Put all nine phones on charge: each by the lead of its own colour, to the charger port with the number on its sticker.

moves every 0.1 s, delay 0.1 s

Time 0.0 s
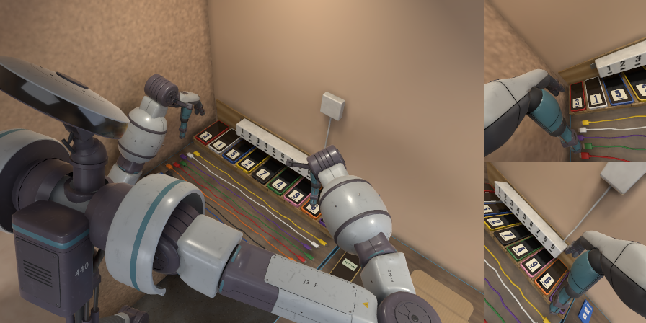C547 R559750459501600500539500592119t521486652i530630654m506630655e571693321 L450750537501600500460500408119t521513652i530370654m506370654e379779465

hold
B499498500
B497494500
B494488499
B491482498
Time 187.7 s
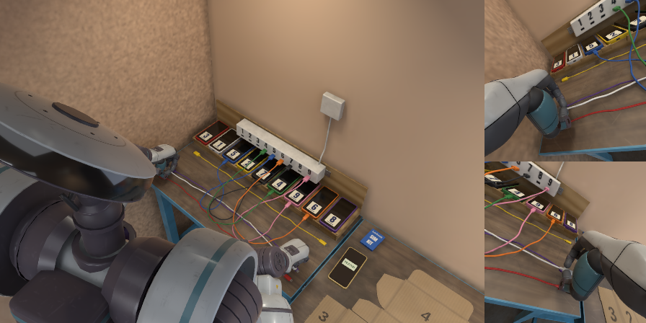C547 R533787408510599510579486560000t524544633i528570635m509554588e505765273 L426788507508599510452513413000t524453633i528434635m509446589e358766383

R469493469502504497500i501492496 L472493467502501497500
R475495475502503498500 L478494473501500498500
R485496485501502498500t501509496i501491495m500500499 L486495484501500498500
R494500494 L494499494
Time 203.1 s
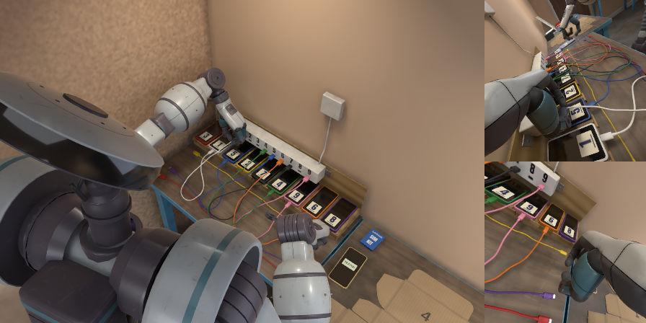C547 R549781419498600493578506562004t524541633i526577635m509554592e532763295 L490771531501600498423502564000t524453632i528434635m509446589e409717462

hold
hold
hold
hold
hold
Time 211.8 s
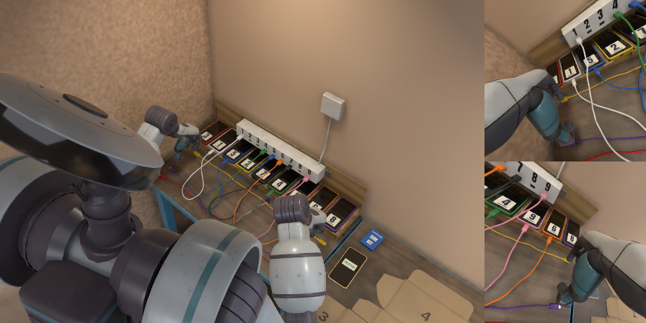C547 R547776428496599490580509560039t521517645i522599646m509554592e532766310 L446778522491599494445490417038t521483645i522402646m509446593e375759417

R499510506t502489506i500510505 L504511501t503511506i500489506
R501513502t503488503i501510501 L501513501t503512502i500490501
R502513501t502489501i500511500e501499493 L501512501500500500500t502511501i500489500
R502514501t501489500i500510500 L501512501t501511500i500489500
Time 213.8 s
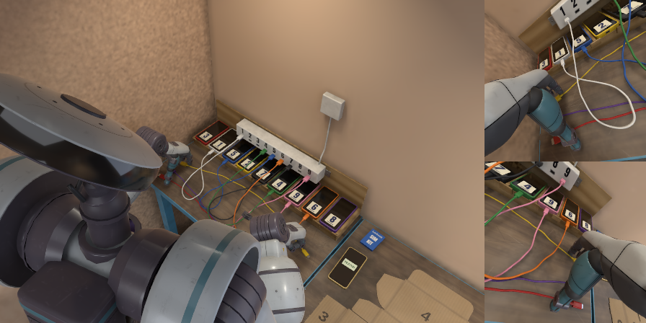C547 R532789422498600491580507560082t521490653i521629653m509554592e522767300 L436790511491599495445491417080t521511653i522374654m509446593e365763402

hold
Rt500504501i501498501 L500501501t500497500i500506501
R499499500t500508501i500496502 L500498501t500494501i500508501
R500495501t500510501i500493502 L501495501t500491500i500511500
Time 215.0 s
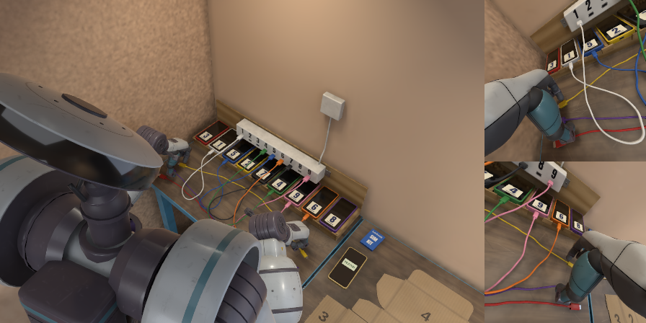C547 R535786422500600495586503551041t523518645i522607655m509554592e520768301 L436787514496600498455496411035t523482645i524406640m509446593e368764401

R505501499503506497500t501506491i502491485 L500501503503494498500t501493491i502509497
R505501499502506497500t500508496i502491486 L500501503502494498500t500492496i501510499
R505501499502506498500t500510498i502491491 L500501504502494498500t500491498i501505500
R504501500502505498500t500509499i502491496 L501501504503495498500t500493500i500505501
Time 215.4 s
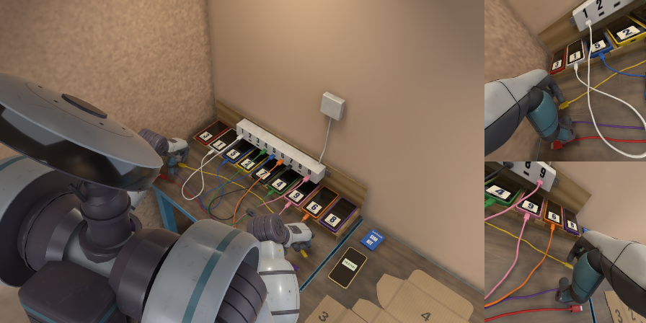C547 R538786422503600499590497543025t524528634i524592637m509554592e517769300 L437787515499600501463501407020t524472633i526418635m509446593e370765398

R504501500502504498500t500505500i501491499 L501501503503496498500t500494500i500503500
R503500499502504498500i501490500 L501501502502496498500t500499500i500502500
R502501499501503498500t500503500i500495500 L500501502501497499500t500499500
R502501500501502499500t500505500i500495500 L500501501501498500500t500498500
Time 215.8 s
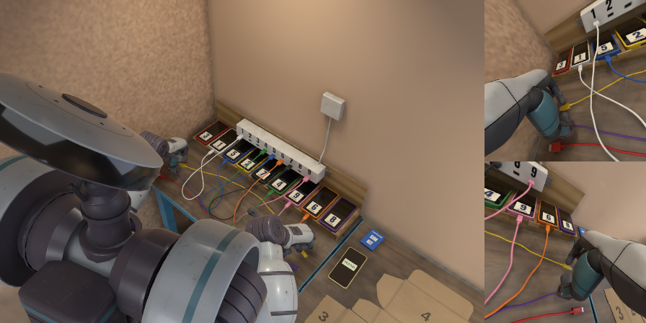C547 R539787422506600502593494537012t524534633i526580635m509554592e515769300 L437788517502600504469505405012t524466633i526421635m509446593e372767396

Rt501501499i501495498m500500499 Lt500500499i500502499
R500500500500501500500t500497500i500499500m500500501 Lt501497498i501505498m500500497
Rt500499500i500500501 L500501500500500500500t500498500i500499500m500499500
Ri500499500 Lt500498500i500501500m500500499
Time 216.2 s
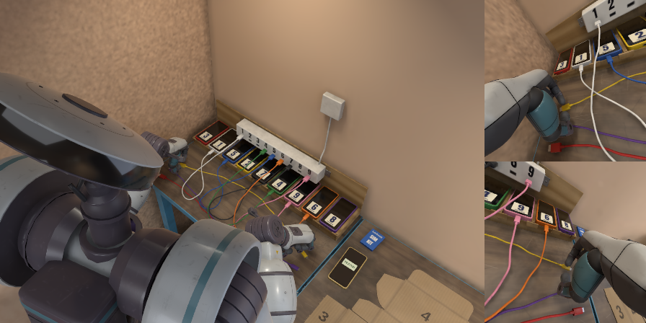C547 R540787422506600503593493536010t524536633i526577635m509554592e514769300 L437788517502600505471505405008t524464632i527424634m509446592e373767395

Rt501509497i502491496m500500497 Lt500500501i500497501m500500501
Rt500501500i500500499m500501500 Lm500500501
Rt500501500i500501501
Rt499499501i499505502
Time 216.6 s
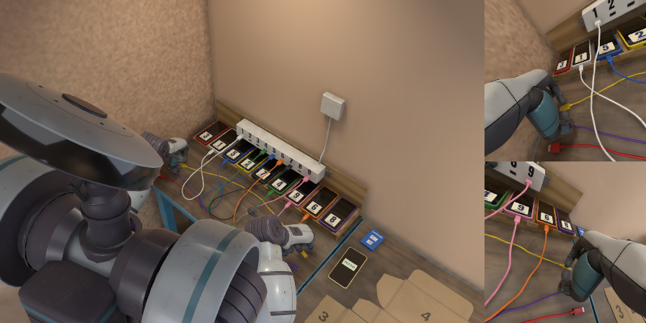C547 R540787422506600503593493535004t525540632i527574634m509554592e514769300 L437788517502600505471505405009t524463633i527421635m509446593e373767395

hold
hold
R509506502500496500500 L505506505500498500500
R517511504500493500500e520494491 L509512510500495500500
R520514504500492500500e523493490 L512515510500495500500
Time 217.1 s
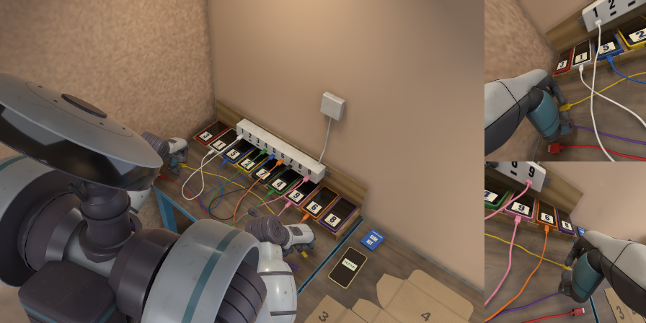C547 R541787423506600503592493537006t524540633i526577635m509555593e515769299 L437789518502600505472505404009t524463633i527420635m509445593e374767395

R518514504501493500500 L510513508500496500500
R511513502 L505512504
R503510500 L501509502
R499505499500500500500 L499506500
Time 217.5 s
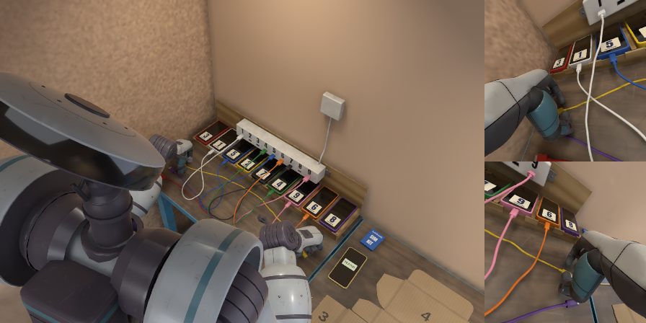C547 R548794424506600503589493546006t524540633i526577635m509555593e523767296 L442795521501600504477505403009t524463633i527420635m509445593e380768396

R500502500
hold
Rt501499501i500500501
R500502500 Li499500500
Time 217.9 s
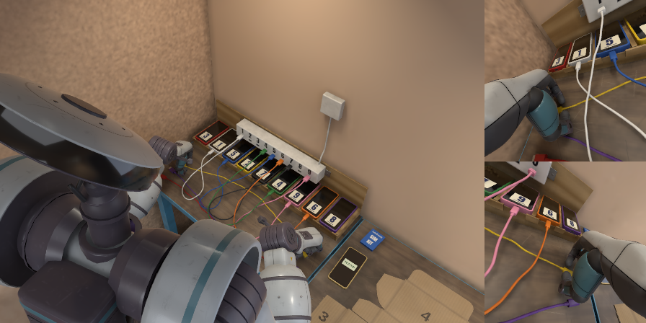C547 R548795424506600503589493546006t524540632i527577635m509555593e522767296 L441796521502600505477505403009t524462633i527420635m509445593e380768396

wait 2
Rt500503501i500497500 Lt500497501i501503500
Rt500505500i500495500 Lt500496500i501505500
hold
Ri500495500 Lt500497500i500505500
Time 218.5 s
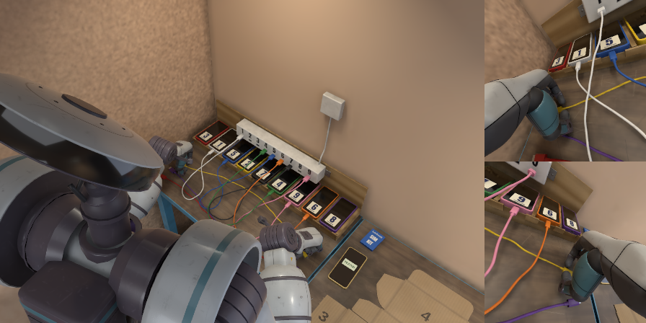C547 R548795424506600503589493546002t524542633i527574635m509555593e522767296 L441796521502600505477505403005t524460633i527423635m509445593e380768396

Rt500502501i500496501 Li500504501
Rt500501499i500498499 Lt500498501i500504501
Rm500499498 Lt500497500i501505500
R500503500t501503498i501497498m500499497 L500502500t500496500i501505500
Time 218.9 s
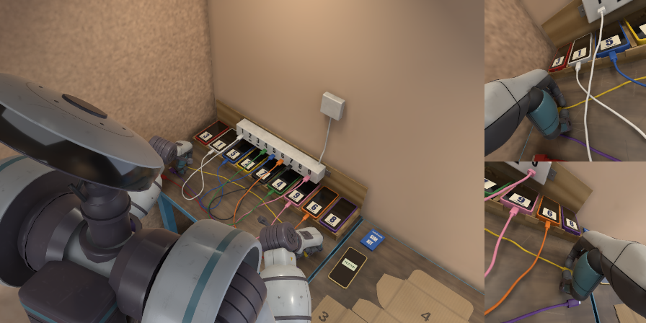C547 R548794424506600503589493546000t524544633i527571635m509555593e522767296 L441796521502600505477505403000t524458633i527428635m509445593e380768396

Lt500496500i501505500
Lt500496500
Lt500501500i499500500
Lt500497498i500503498m500500499
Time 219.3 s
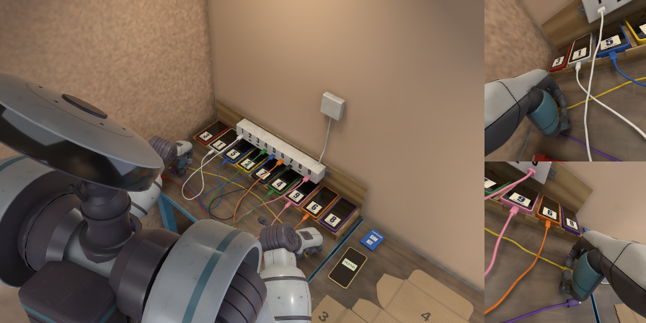C547 R548795424506600503589493546000t524544632i528571634m509554590e522767296 L441796521502600505477505403000t524454633i528434635m509445593e380768396

Lm500500497
hold
Lm500500497
hold
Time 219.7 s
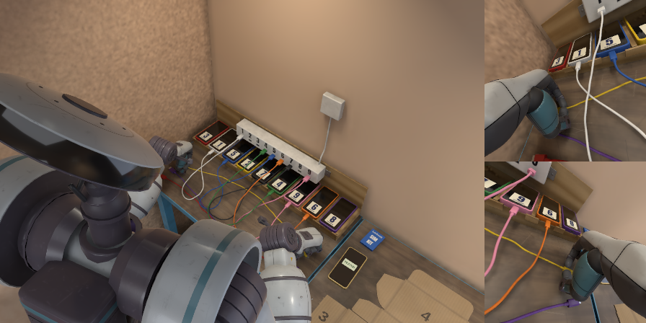C547 R548795424506600503589493546000t524544632i528571634m509554590e522767296 L441796521502600505477505403000t524453632i528434635m509445590e380768396

hold
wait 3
R500499500 L500499500
R500495500 L500495500
R495491496500499499500 L497490495501501499500
